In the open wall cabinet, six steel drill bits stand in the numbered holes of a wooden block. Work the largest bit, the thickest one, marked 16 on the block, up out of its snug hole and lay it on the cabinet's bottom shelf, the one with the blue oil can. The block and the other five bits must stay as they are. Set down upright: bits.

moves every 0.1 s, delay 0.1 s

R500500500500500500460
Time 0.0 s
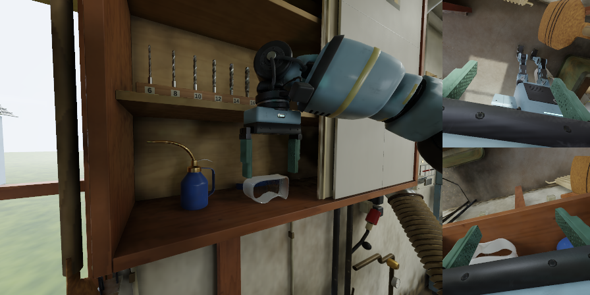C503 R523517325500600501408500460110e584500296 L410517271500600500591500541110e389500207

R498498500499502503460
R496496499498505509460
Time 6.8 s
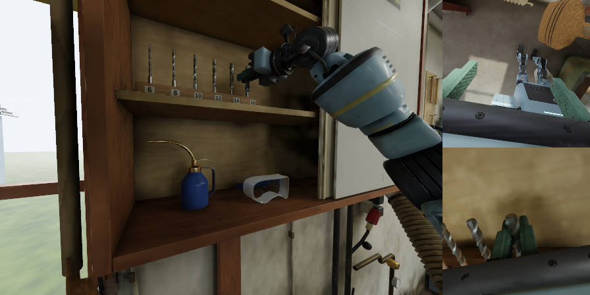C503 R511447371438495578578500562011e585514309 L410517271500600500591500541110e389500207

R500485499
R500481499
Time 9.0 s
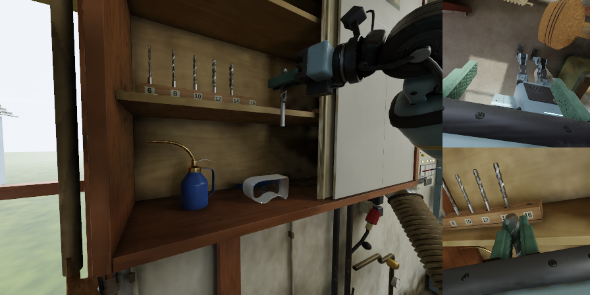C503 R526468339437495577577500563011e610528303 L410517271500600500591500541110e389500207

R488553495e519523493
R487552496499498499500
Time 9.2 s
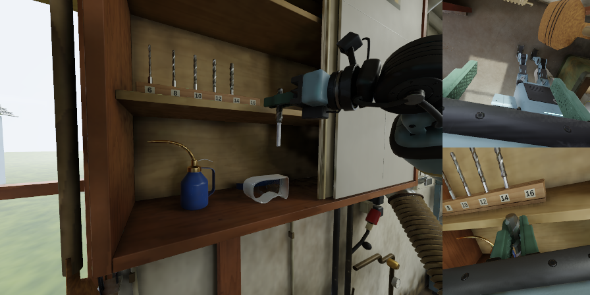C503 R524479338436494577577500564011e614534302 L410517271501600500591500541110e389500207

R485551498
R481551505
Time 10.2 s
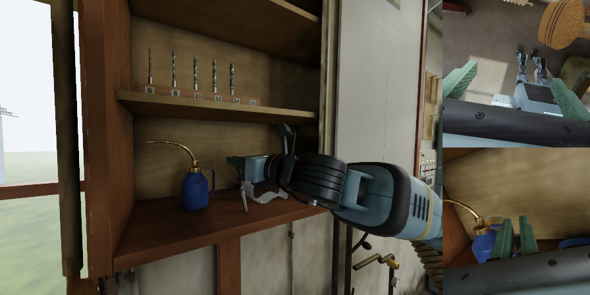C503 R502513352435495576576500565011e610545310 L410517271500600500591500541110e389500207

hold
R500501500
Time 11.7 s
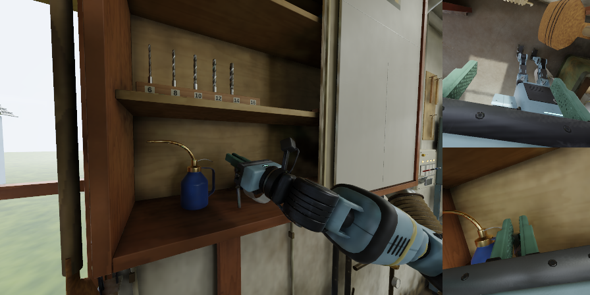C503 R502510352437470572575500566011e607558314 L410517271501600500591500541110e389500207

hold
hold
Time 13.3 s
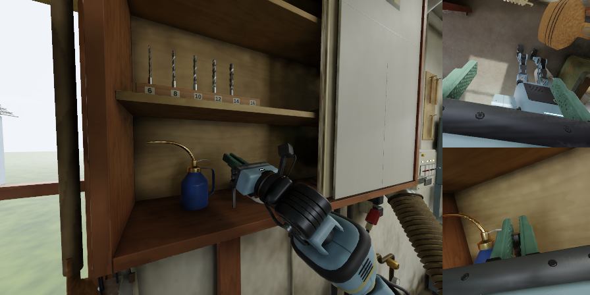C503 R501509352440462570575501566011e584589322 L410517271500600500591500541110e389500207

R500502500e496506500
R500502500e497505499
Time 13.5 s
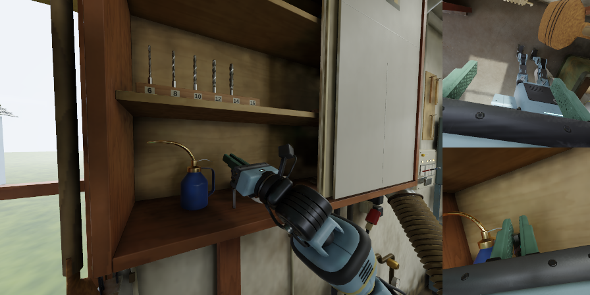C503 R501509352440462570575501566011e583590322 L410517271500600500591500541110e389500207

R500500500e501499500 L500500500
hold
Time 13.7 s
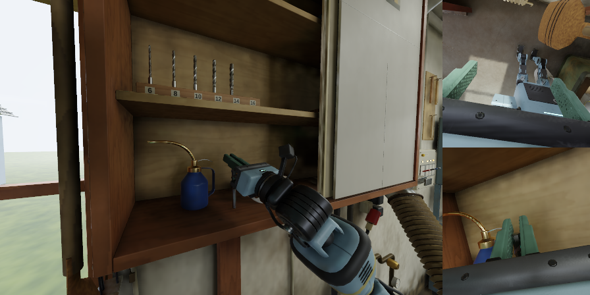C503 R501509352440461570575500566011e582591322 L410517271500600500591500541110e389500207

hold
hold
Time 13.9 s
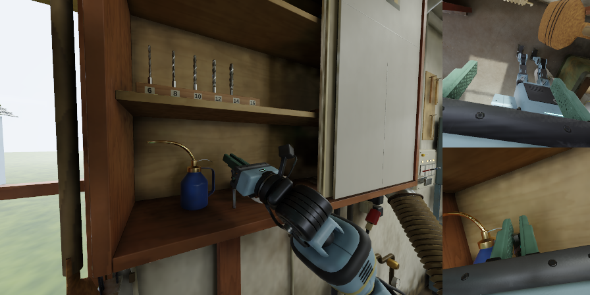C503 R501509352440462570575501566011e582590322 L410517271500600500591500541110e389500207

hold
hold
R500500500500500500531
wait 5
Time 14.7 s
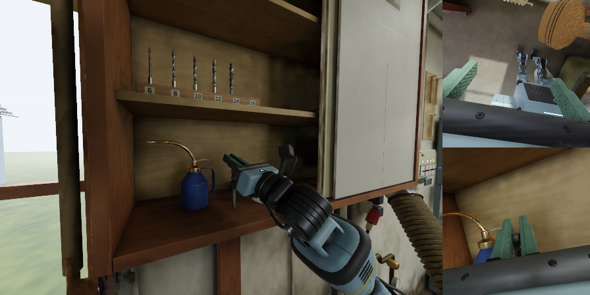C503 R501509352440462570575500566011e583590322 L410517271500600500591500541110e389500207

hold
hold
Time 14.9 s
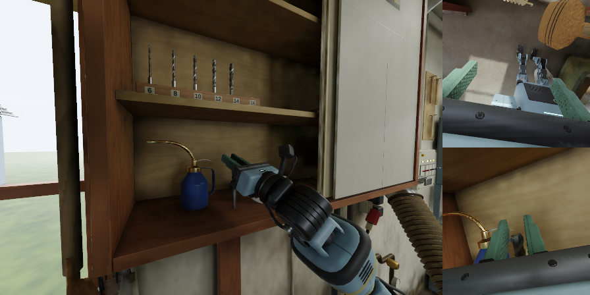C503 R501509352440462570575501566023e583590322 L410517271500600500591500541110e389500207

hold
hold
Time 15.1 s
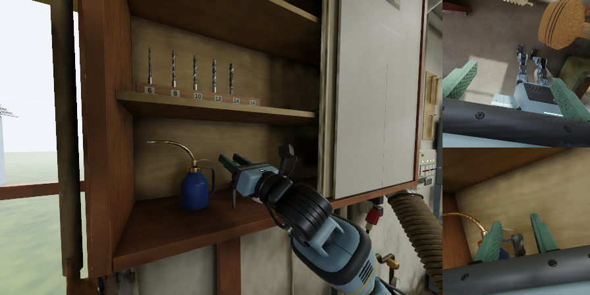C503 R501509352440462570575501566042e583590322 L410517271500600500591500541110e389500207

R502500497
R509499489
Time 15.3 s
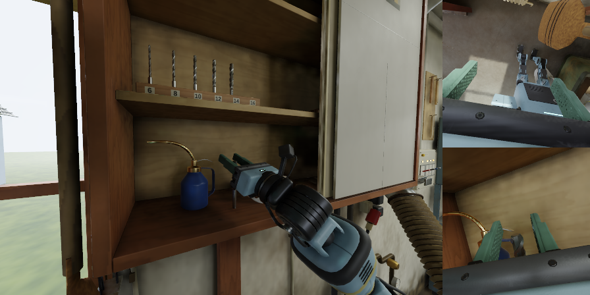C503 R501509352440462570575501566042e583590322 L410517271500600500591500541110e389500207

R518496479
R527489469
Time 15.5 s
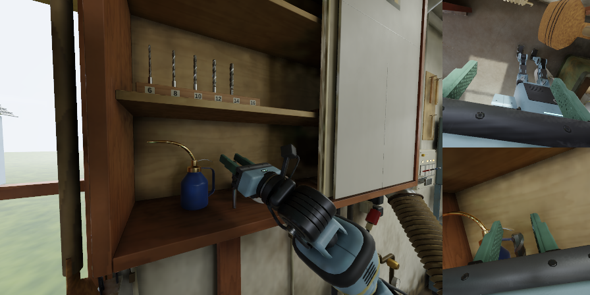C503 R502509351440462570576501566042e584590321 L410517271501600500591500541110e389500207

R530481465e524478497
R528472466e520469500
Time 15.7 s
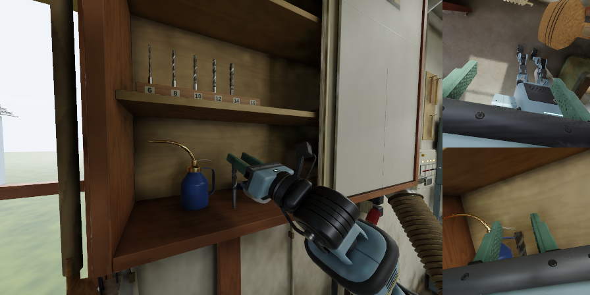C503 R508508344440462570575501566042e588588320 L410517271501600500591500541110e389500207

R521473474e512470502
R510484487e505483502
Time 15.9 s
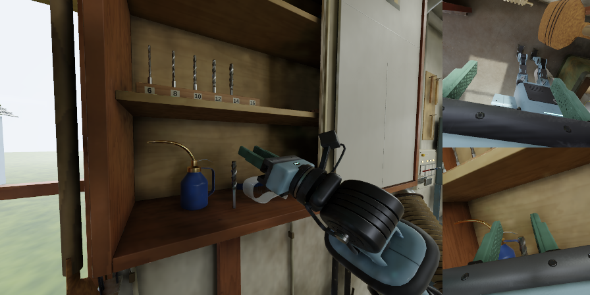C503 R514502336440462570576500566042e593582321 L410517271500600500591500541110e389500207

R502496497
hold
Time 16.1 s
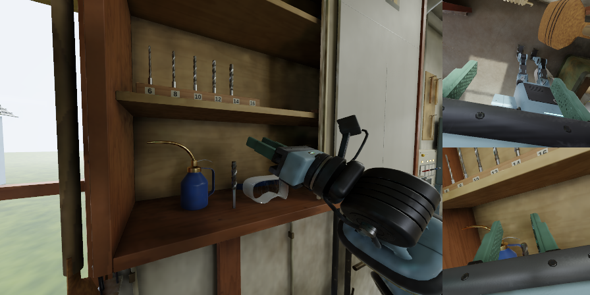C503 R517498333439462570576500565042e594577321 L410517271501600500591500541110e389500207

hold
hold
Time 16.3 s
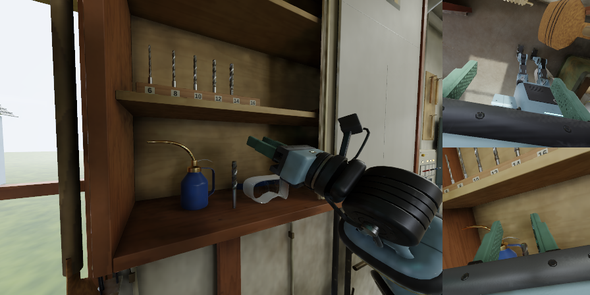C503 R517498333439462570576500565042e594577321 L410517271501600500591500541110e389500207

hold
hold
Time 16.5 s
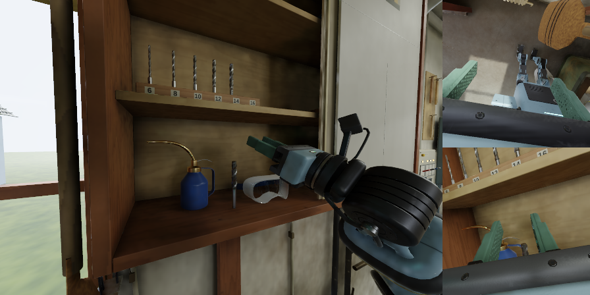C503 R517498333440462570576500565042e594577321 L410517271500600500591500541110e389500207

hold
hold
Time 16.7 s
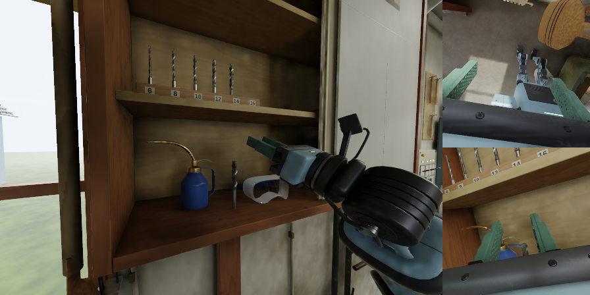C503 R517498333440462570576500565042e594577321 L410517271500600500591500541110e389500207

hold
hold
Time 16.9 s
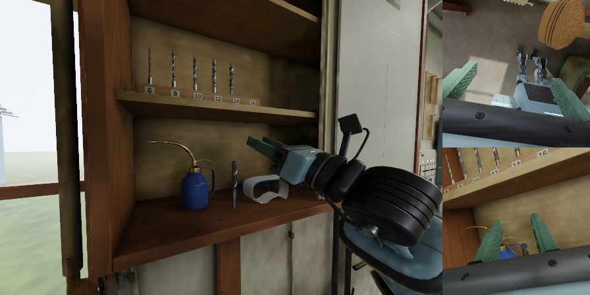C503 R517498333440462570576500565042e594577321 L410517271500600500591500541110e389500207

hold
hold
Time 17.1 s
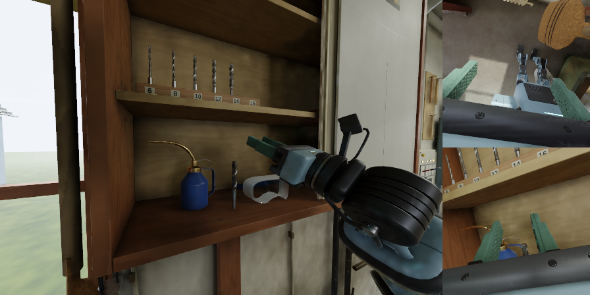C503 R517498333439462570576500565042e594577321 L410517271500600500591500541110e389500207

hold
hold
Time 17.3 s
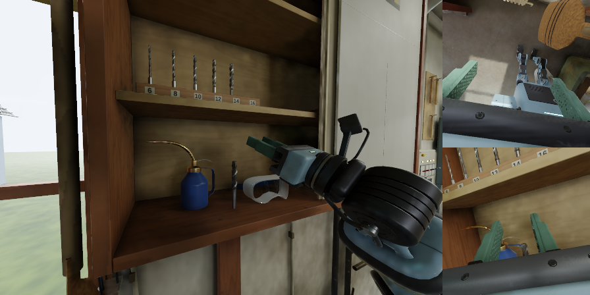C503 R517498333439462570576500565042e594577321 L410517271500600500591500541110e389500207

hold
hold
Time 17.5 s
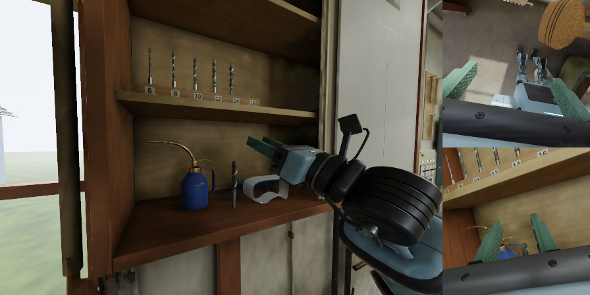C503 R517498333439462570576500565042e594577321 L410517271500600500591500541110e389500207

hold
hold
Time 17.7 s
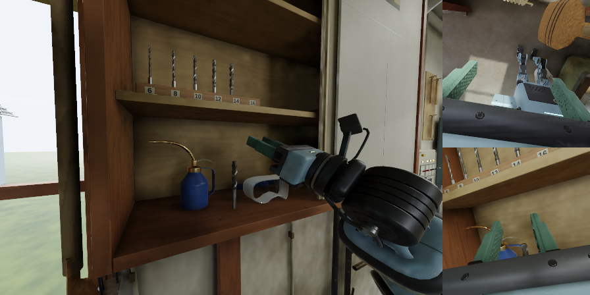C503 R517498333439462570576500565042e594577321 L410517271500600500591500541110e389500207

done
